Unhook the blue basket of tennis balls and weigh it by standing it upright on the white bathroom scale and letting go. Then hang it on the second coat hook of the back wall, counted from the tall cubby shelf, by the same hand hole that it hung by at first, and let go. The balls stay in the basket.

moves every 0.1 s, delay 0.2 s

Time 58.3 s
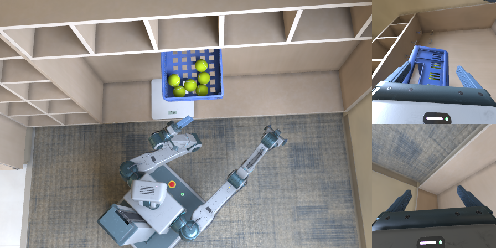C574 R589999383535586537427500569110e528999319 L468974388584483552506597522110e463999374

hold
hold
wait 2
L494498506499496500500
L488498512499491500500
L482497520498485500500
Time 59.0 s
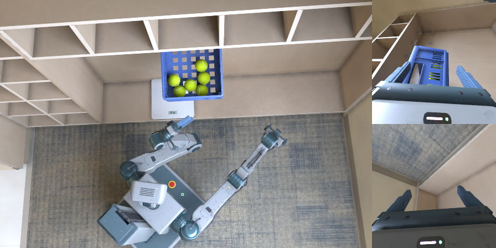C574 R589999383535586537427500569110e528999319 L468974388584483552506597522110e463999374

L479497524497482500500
L481496526496481500500
L485496526496483500500
L494496523496488500500
L502496520496493499500
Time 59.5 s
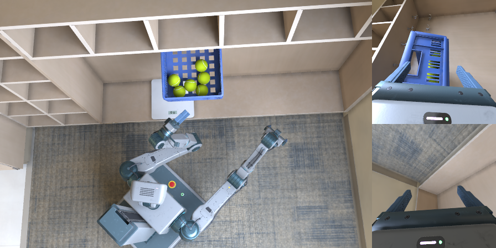C574 R589999383535586537427500569110e528999319 L463973398571486569501598519110e464999374

L507496516497496499500
L508496513497498499500
L507496511499498499500
L506497510
L506498509
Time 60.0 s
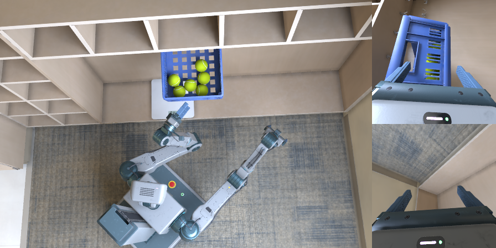C574 R589999383535586537427500569110e528999319 L465972406564490576499599513110e463999375

L505499508500498500500
L504500508
L503501508501497500500
L502500509503497500500
L502498510504497500500
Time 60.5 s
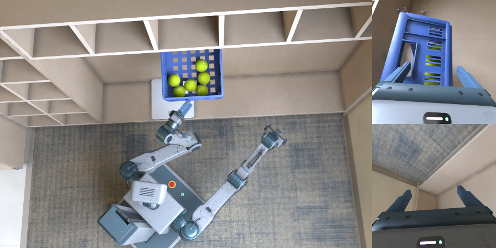C574 R589999383535586537427500569110e528999319 L468972409562490578499599513110e463999374

L503497511505497500500
L503497511505497500500
L503497511506497500500
L503496512505497500500
L503496513505496500500
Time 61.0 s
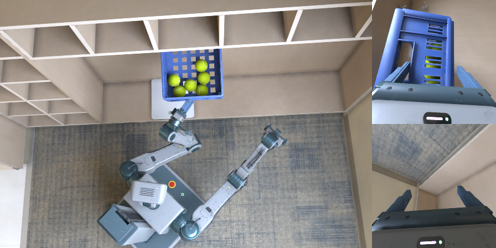C574 R589999383535586537427500569110e528999319 L470971414559485580499598519110e462999374

L503495514504495499500
L503495514503494499500
L503495514502493498500
L502495513501493498500
L502495512501494498500
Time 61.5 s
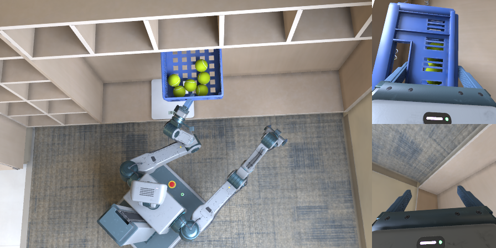C574 R589999383535586537427500569110e528999319 L472970419553480582499597525110e462999374

L500496508
hold
L499499501500499500500
hold
hold
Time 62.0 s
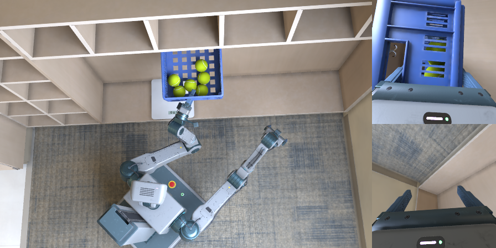C574 R589999383535586537427500569110e528999319 L473969423547478585499597525110e462999373

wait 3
L500498500
hold
hold
L499499500
hold
hold
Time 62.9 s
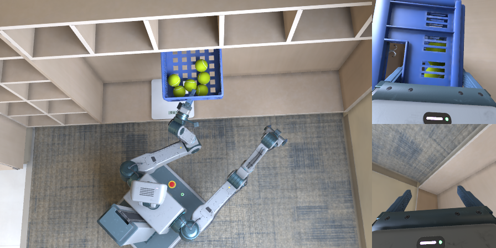C574 R589999383535586537427500569110e528999319 L474969423547478586499597525110e462999373

L499499500500500500460
L499499500500500500460
L499499500500500500460
hold
L499500499500500500460
L499500499500500500490
L499500499500500500490
L499500499500500500490
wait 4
L500494497499500499500
L500488495498500499500
L500482492497500499500
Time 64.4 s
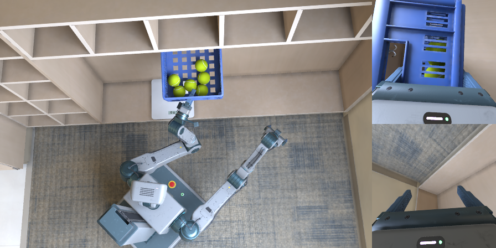C574 R589999383535586537427500569110e528999319 L474968423547478586499597525108e462999373

L500476490496500499500
L500473490497500499500
L500470491497500499500
L500469491498500499500
L500467490498500499500
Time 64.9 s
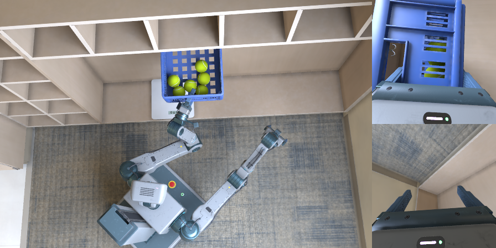C574 R589999383535586537427500569110e528999319 L474961420547487587499599515108e464999374

L500467490499500499500
L500467490500500499500
L500468491501500499500
L500468492502500499500
L500469493503500500500
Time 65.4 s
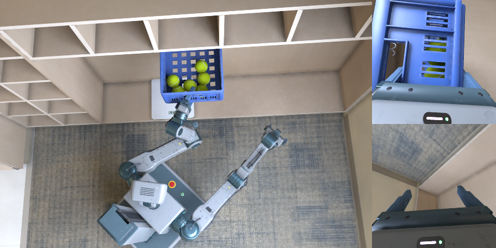C574 R589999383535586537427500569110e528999319 L474950417547497588500600503108e464999376

L500470494504500500500
L499472495504500500500
L499475495505500500500
L499482496
L499488497507500501500
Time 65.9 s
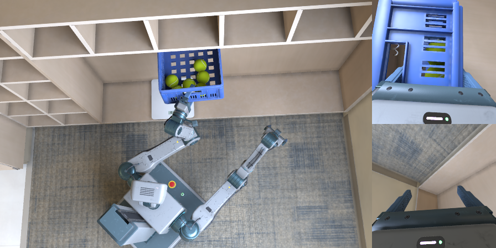C574 R589999383535586537427500569110e528999319 L474940415547503588500600496109e461999377

L499492498
hold
hold
hold
hold
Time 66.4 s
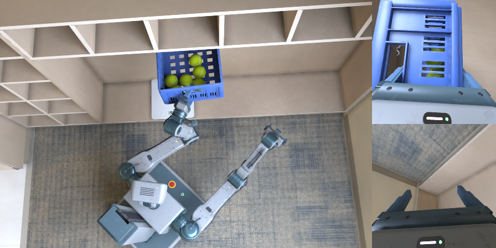C574 R589999383535586537427500569110e528999319 L474939415547504588500600496110e461999377

L499489498507500502500
L499485498507500503500
L498481497507500504500
L498480497508500505500
L498481495
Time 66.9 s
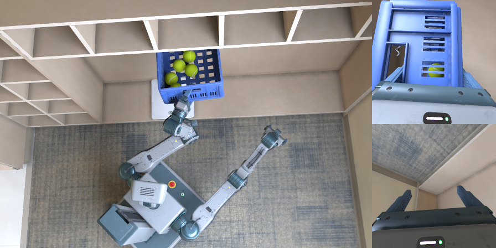C574 R589999383535586537427500569110e528999319 L474937414547506588499600494110e460999378

L500484493
L501487490
L501489490
L501490490
L500490490
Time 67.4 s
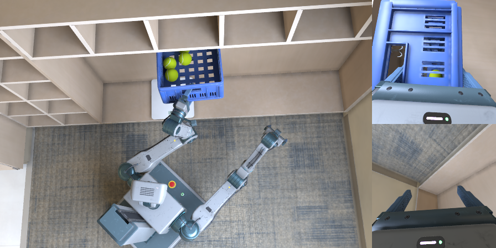C574 R589999383535586537427500569110e528999319 L474933412548507588497600494110e459999376

L500489489
L500489488
L501488484
L501488481
R500497498 L501490478511500503500
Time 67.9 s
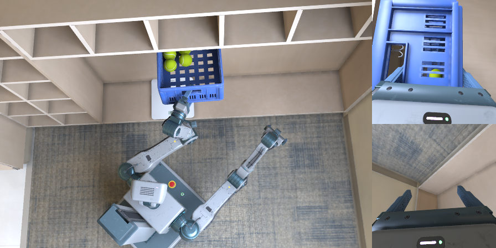C574 R588999383535586537427500569110e528999319 L474932411547508588497600493110e459999375

L501491475
L502491475
R501496496 L503490474
R501495495
hold
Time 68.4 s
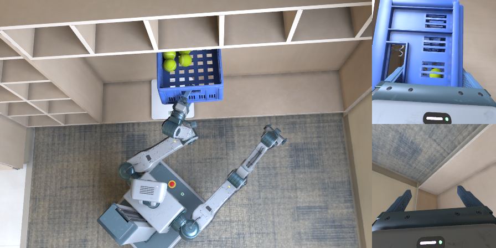C574 R588999384535586536427501569110e528999319 L473933411546507589497600493110e460999374

hold
hold
L504489478
R500496498 L503489483
L503489487
L502489491
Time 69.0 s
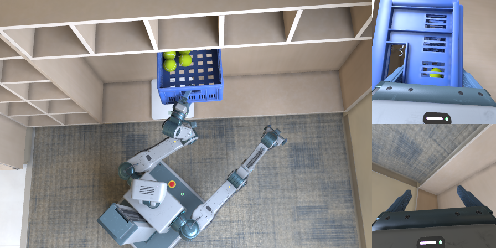C574 R589999383535586536428500569110e528999319 L473933411546507589497600493110e460999374

L502490495
R500497498 L501491499
L501492503
R499498499 L499493507
L498494509
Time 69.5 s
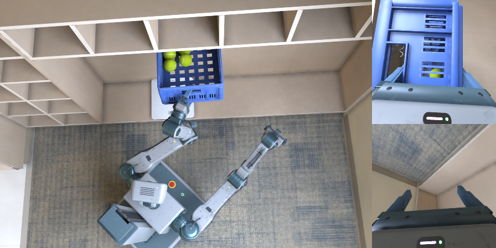C574 R589999383535586537428500569110e528999319 L474932410547507588497600494110e459999375

hold
hold
R500497499
R501497498 L501493497513501502500
L501493497515501503500
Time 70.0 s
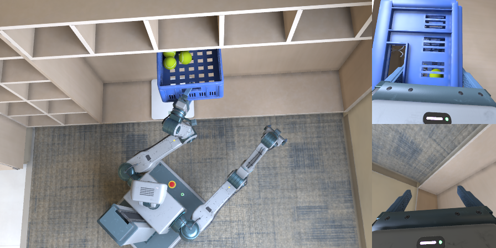C574 R588999383535586537427500569110e528999319 L474932413547507588497600494110e458999377

L500492498516500503500
hold
hold
R499497499
L499490498
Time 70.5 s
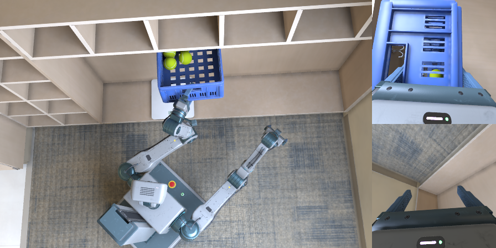C574 R589999383535586537427500569110e528999319 L474932413547506588497600495110e459999377

L497489498515498504500
L497488498515497504500
L497486498
L499485498
L499484499
L500485499
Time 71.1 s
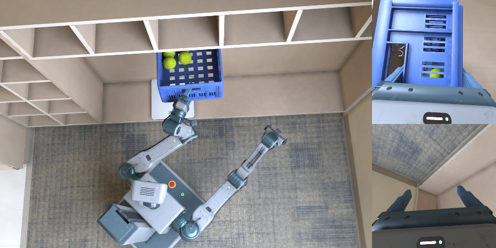C574 R589999383535586537427500569110e528999319 L473932413545507589496600494110e458999377

hold
hold
L500488499
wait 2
L500492499
L500496499
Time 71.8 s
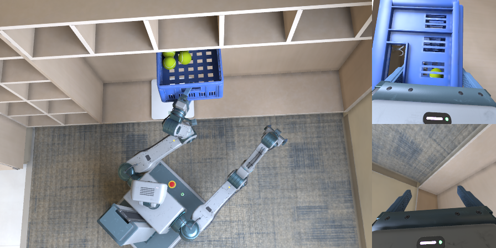C574 R589999383535586537427500569110e528999319 L473931413545508589496600493110e458999376

L500499499518501503500
L501500499517502503500
L501497498516505503500
L501494498514507503500
L501491498513508503500
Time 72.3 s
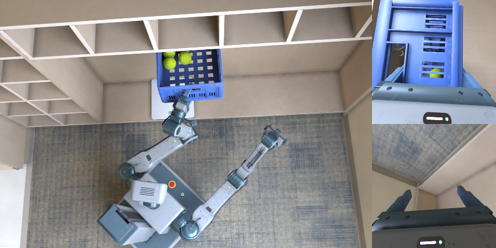C574 R589999383535586537427500569110e528999319 L473934413546505588496600496110e459999377

L501491498513507503500
L501491498513505503500
hold
L500491499513502502500
hold
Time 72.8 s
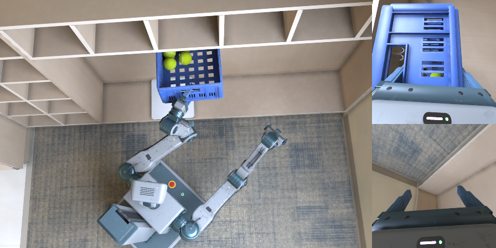C574 R589999383535586537427500569110e528999319 L474934413553505584496600497110e457999380

hold
hold
L500494499
L500496499
L500497498513502503500
hold
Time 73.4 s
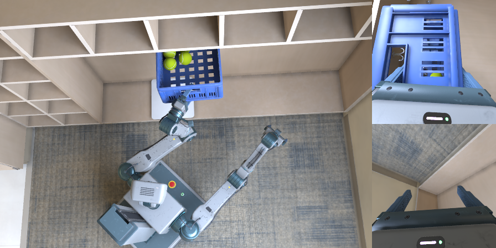C574 R589999383535586537427500569110e528999319 L474934413554504584496600497110e458999380

L500494498512504504500
L500493498511504504500
L500493498512503504500
L500492498513503503500
L500492498514502503500
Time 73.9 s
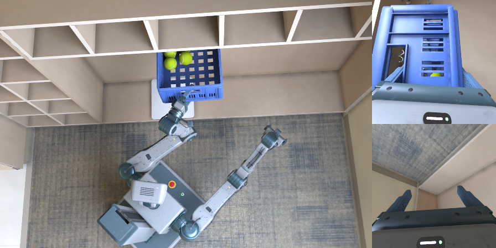C574 R589999383535586537427500569110e528999319 L474935413556504582494600499110e457999381

hold
hold
hold
L500488498513501502500
L500485498
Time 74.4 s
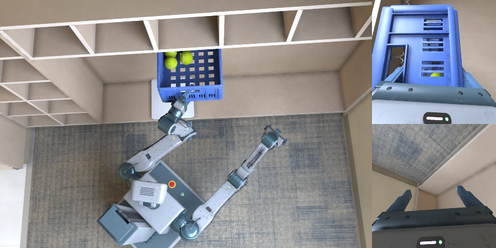C574 R589999383535586537427500569110e528999319 L474935413557504582493600499110e457999381

L500483497512501501500
L501483496
L501485493
L502487492
L502488490516501502500
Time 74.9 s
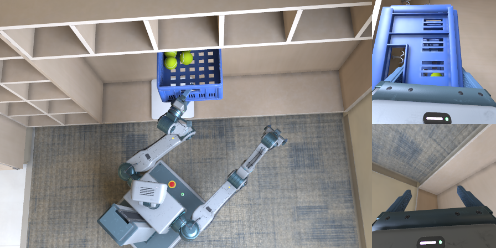C574 R589999383535586537427500569110e528999319 L474933412557507582494600496110e456999381

L502488490517501502500
L502487489518501502500
L501486489
L501487490
L501489492
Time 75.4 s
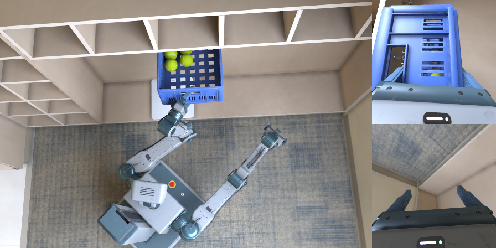C574 R589999383535586537427500569110e528999319 L474931408558504582494600499110e457999378

L502492492512500502500
L502494490
L500493491
hold
hold
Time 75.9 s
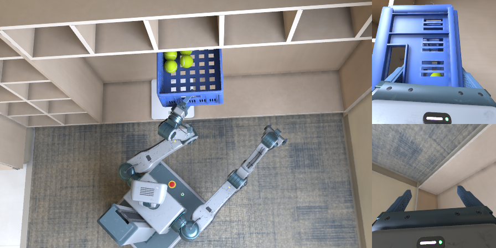C574 R589999383535586537427500569110e528999319 L474930405557500582494600504110e459999375

L500494499510501502500
hold
hold
L500499495510503502500
L502506492511506502500
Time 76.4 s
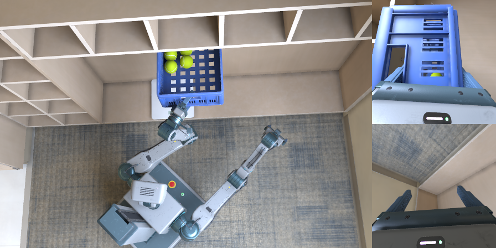C574 R589999383535586537427500569110e528999319 L474930404558499582494600505110e459999375

L504514489512509503500
L505519489513510503500
L504522488513510503500
L504523487513510502500
L505525488512511502500
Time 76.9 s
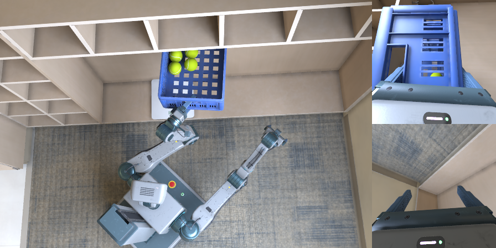C574 R589999383535586537427500569110e528999319 L475938401568496574494599510110e461999377

L506527489512511501500
L507531492511511501500
L507535494510511501500
L507538498508510501500
L506539503507509501500
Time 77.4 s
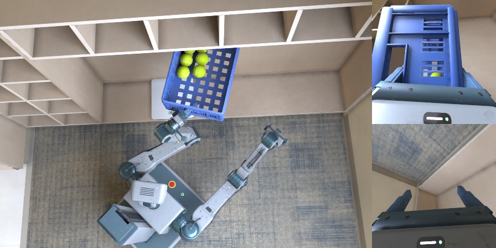C574 R589999383535586537427500569110e528999319 L478953396580494560495599516110e462999378

L503538509507508500500
L500536515508507500500
L496533520508506499500
L493529523507505499500
L492522520507504499500
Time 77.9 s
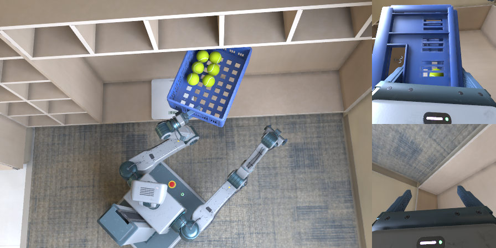C574 R589999383535586537427500569110e528999319 L480972400587498549494599515110e457999385

L493515516507503499500
L496506508508502498500
hold
hold
hold
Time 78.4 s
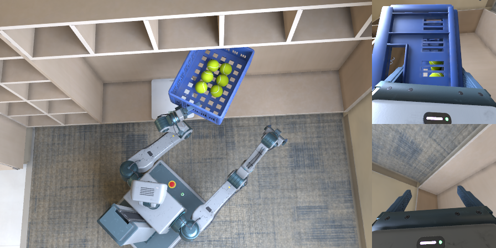C574 R589999383535586537427500569110e528999319 L479981407589500545493599514110e448999395

hold
L499493499506500494500
L499493498505500493500
L500493498504501492500
R499496499
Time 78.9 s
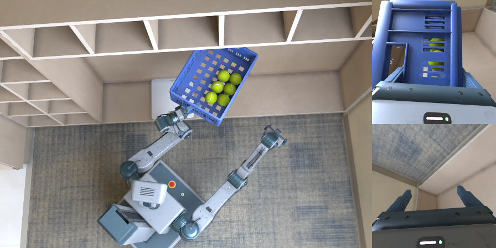C574 R589999383535586537427500569110e528999319 L479981407589500546493599513110e448999395

R499495499
R499493499 L499494499507499494500
R500492499 L499493498506500494500
R500490499
R500488499 L499493499506500494500
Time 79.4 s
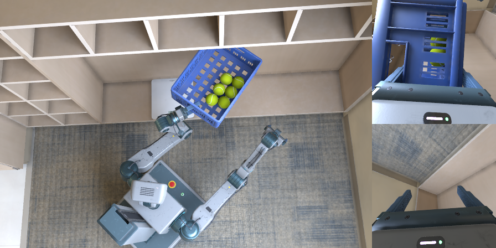C574 R589999383535586537427500569110e528999319 L479981407589499545495599511110e448999394

R499488499 Le500502494
Le500503494
Le498502496
Le498502496
Le499501495
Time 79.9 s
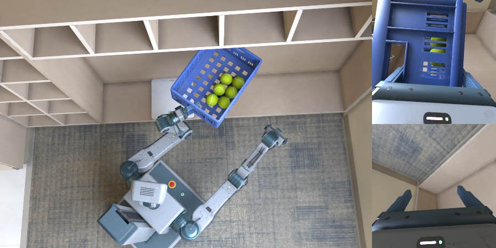C574 R589999383535586537427500569110e529999319 L479981407589499545496599510110e448999395

L499493498507500494500e499502495
Le498502496
Le498502496
L499494499506500494500
Le499501495
